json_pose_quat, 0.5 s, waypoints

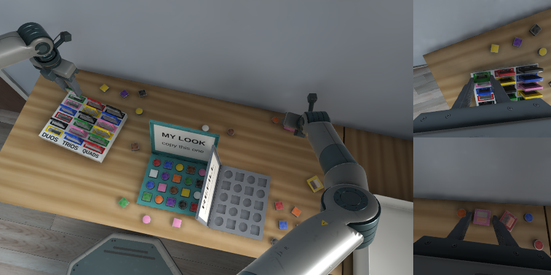R 752 -593 27, 42 -6 -91, -15 -99 0, 62. L 718 239 85, 0 0 -100, -24 -97 0, 45. Camera 251 -254 978, 38 -2 -93, 14 -99 7
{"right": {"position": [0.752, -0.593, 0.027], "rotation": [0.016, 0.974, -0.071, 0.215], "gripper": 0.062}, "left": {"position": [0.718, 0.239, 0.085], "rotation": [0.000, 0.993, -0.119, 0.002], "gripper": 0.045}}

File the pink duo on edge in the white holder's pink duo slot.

{"right": {"position": [0.756, -0.595, 0.015], "rotation": [0.016, 0.974, -0.067, 0.216]}, "left": {"position": [0.718, 0.239, 0.055], "rotation": [0.001, 0.993, -0.115, 0.004], "gripper": 0.039}}
